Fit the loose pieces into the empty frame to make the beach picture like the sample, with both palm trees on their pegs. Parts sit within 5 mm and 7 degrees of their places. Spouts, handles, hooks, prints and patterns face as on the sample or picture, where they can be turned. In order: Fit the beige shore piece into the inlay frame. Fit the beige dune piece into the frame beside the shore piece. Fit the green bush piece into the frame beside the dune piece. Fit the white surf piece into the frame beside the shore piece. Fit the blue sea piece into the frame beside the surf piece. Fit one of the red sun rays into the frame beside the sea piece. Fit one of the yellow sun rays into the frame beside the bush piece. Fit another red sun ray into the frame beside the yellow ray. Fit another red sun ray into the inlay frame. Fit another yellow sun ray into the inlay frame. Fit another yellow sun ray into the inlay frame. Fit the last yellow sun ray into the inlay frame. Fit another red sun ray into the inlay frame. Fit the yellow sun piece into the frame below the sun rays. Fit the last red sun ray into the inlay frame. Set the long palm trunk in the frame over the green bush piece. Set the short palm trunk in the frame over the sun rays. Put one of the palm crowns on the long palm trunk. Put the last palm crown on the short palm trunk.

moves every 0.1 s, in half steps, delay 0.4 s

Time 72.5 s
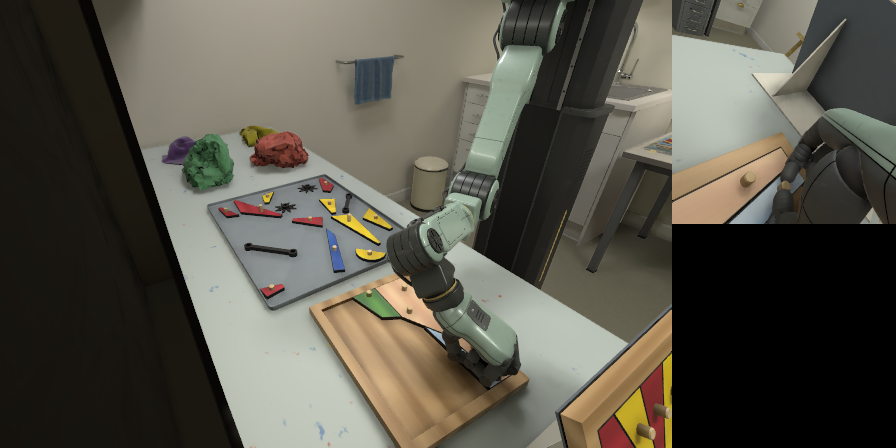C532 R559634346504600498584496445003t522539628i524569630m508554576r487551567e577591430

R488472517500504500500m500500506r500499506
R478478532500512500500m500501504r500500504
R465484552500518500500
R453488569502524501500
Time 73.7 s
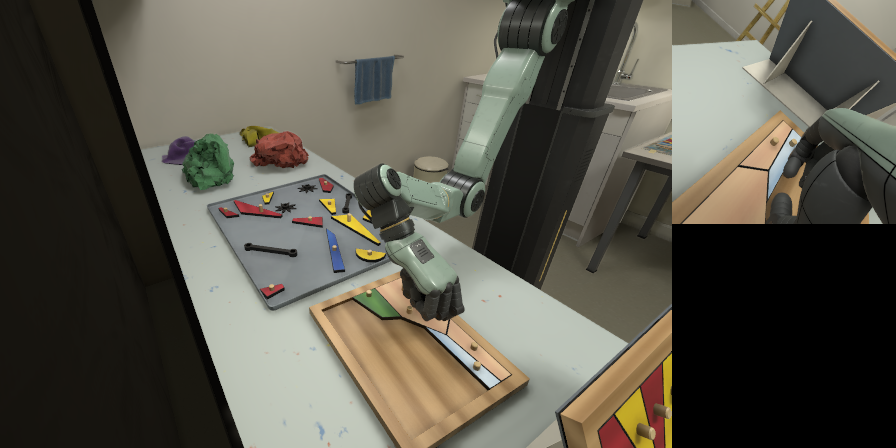C532 R541623374502600496561495421010t522536628i523577630m508552589r487548579e577599448

R442502586503530499500
R440504585502530501500
R439504587502530501500
R439504587502530501500
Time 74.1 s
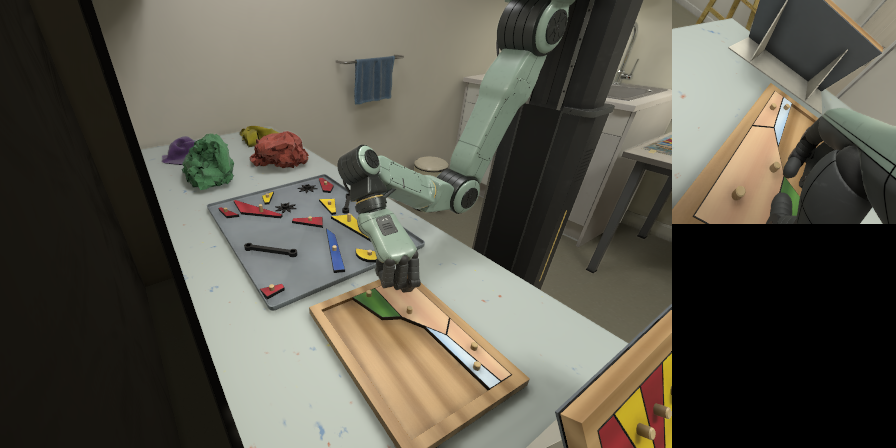C532 R527623394502600496540495409010t522536628i523577630m508552589r487548579e577602459

R440506585504530502500
R442508584504530502500
R445508579502528501500
R451510568502524501500
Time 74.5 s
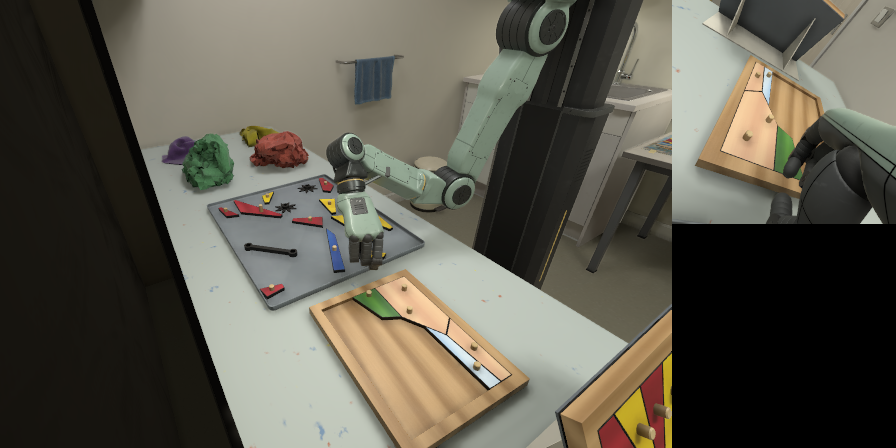C532 R514623413501600495518495402010t522536628i523577630m508552589r487548579e577604468

R461512555502518501500
R472512540502514501500
R481510524502510501500
R490508513
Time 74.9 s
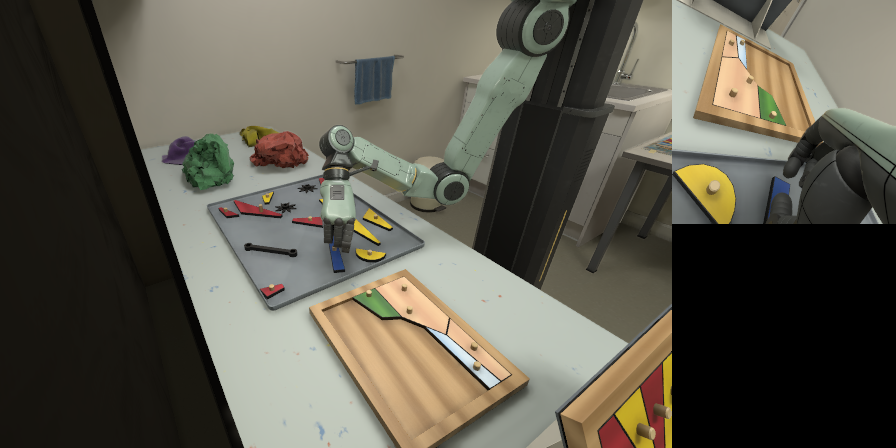C532 R502625431500600496495496400010t522536628i523577630m508552589r487548579e576604474

R496504505
hold
hold
hold
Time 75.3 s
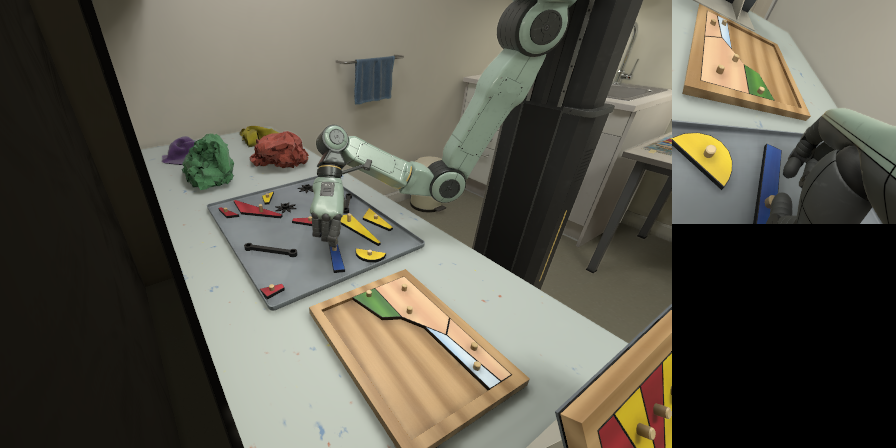C532 R496628439500600496486496401010t522536628i523577630m508552589r487548579e575603477

R500510500500502500500
R500522500
R499526497
R499526497
R500522500
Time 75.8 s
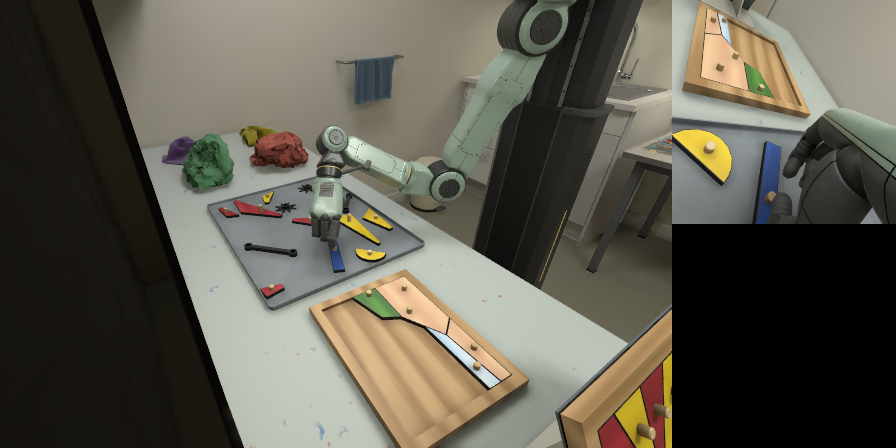C532 R496628440500600497486497401010t522536628i523577630m508552589r487548579e575603477

R500516500
R500510500
R500506500
hold
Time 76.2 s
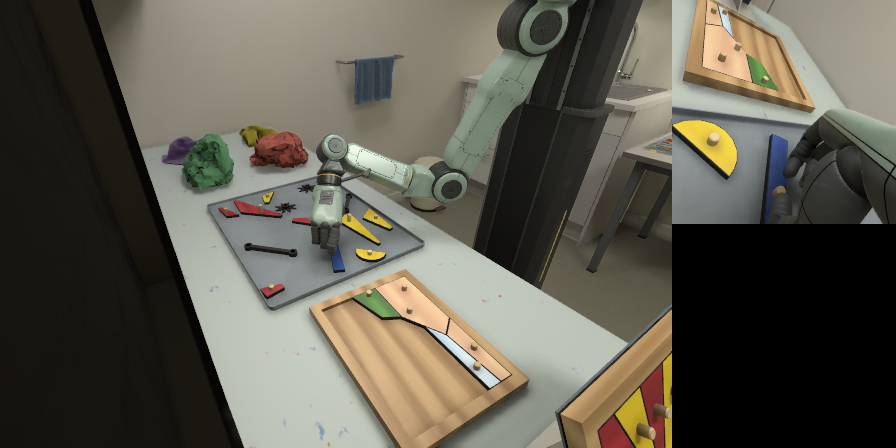C532 R496634439500600497485497401010t522536628i523577630m508552589r487548579e576604477

hold
hold
Rt500503500i500497500
Rt500505500i500495500
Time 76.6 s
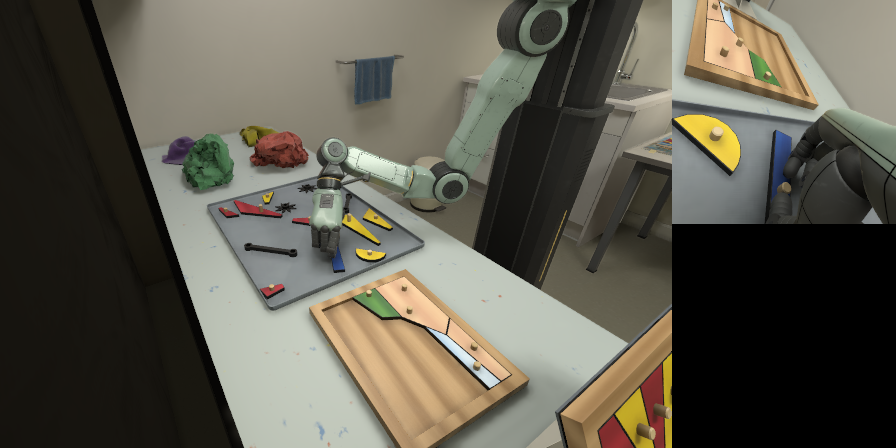C532 R496636439500600497485497401010t522536628i523577630m508552589r487548579e577604477

hold
Ri501495500
Ri501495500
Ri501495500
Rt500502500i500495500
Rt500500499i500499499
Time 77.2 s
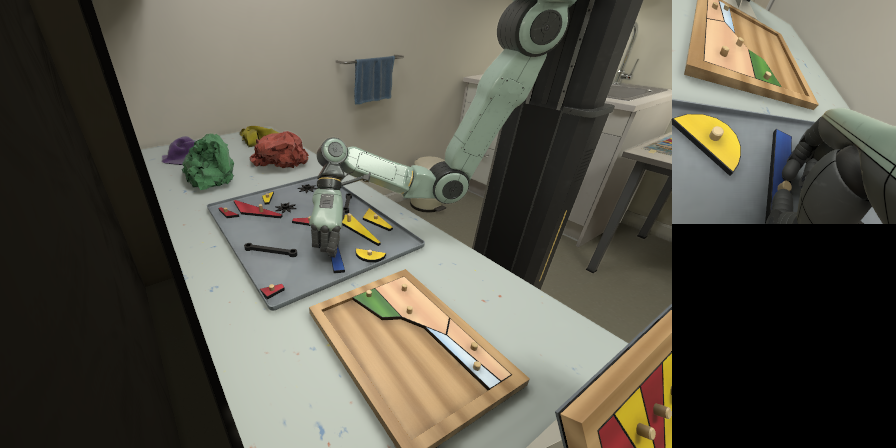C532 R496636439500600497485497401003t522540628i524573631m508552589r487548579e577604477

Rt501504497i501496497m500500497r500500498
Rt501508496i501494495m500500496r500500496
hold
R500494500t501508497i501493497m500500496r500500496
R500486500m500500496r500500497
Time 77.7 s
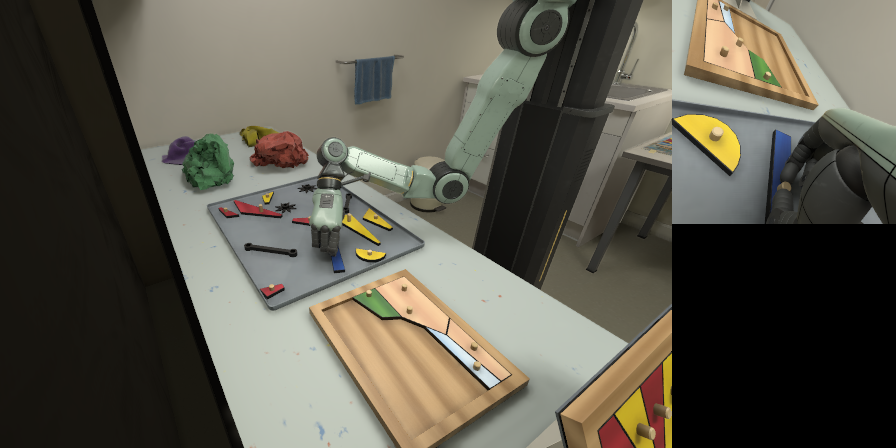C532 R496636439500600497485497401001t522540629i524568631m508552589r487548579e577604477

R500480500m500500496r500500497
R502474501i502492496m500500496r500501497
R500468500
R500468500m500500496r500501497
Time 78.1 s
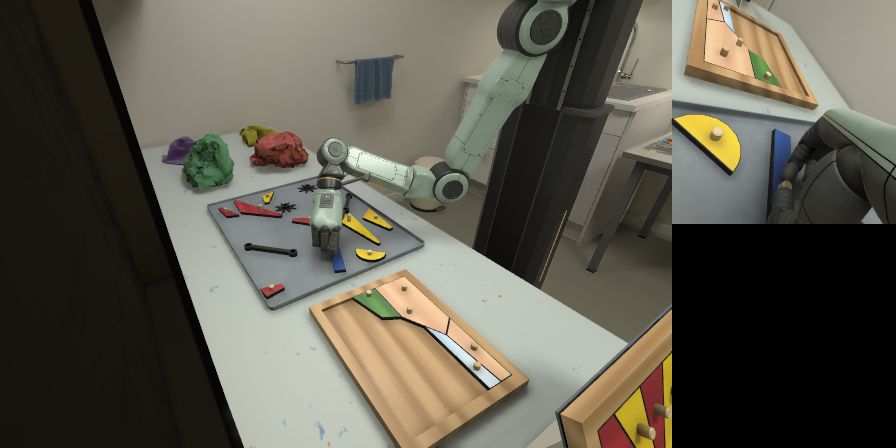C532 R496635439500600497485497401000t522542627i525568630m508552585r487548575e577604477

R500472500
R500478500m500501497r500501497
R500484500
R500492500
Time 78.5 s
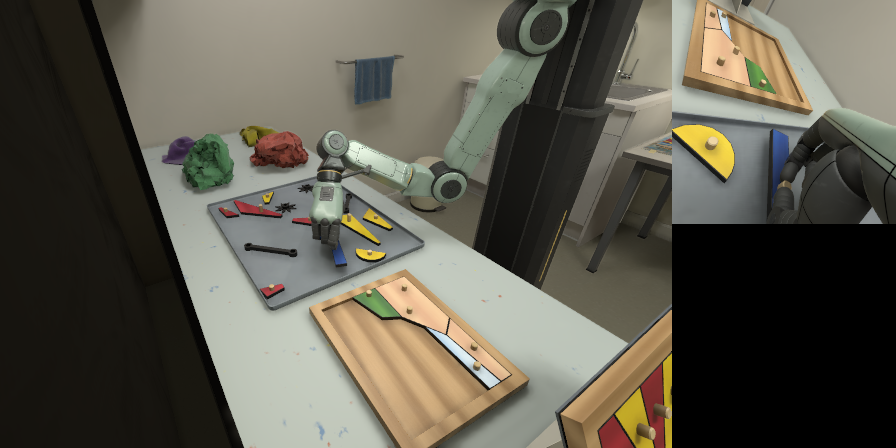C532 R496630439500600497485497401000t522542627i525567630m508552580r487549571e575604477

Rm500501499r500501499
hold
hold
R509498484499498502500
